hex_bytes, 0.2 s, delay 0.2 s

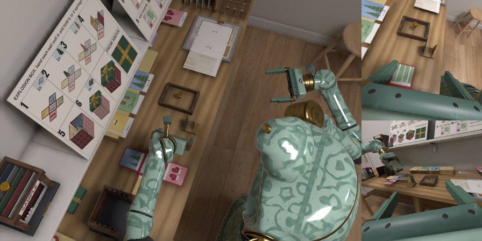R 369 1123 745, -99 8 -6, -7 -12 99, 110. L 0 1138 534, 21 76 61, 95 0 -32, 110. Base. Camera 2077, 2 88 47, 100 -2 0

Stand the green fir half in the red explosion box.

7DD7F38088008008000007FE802809800800800000800800800
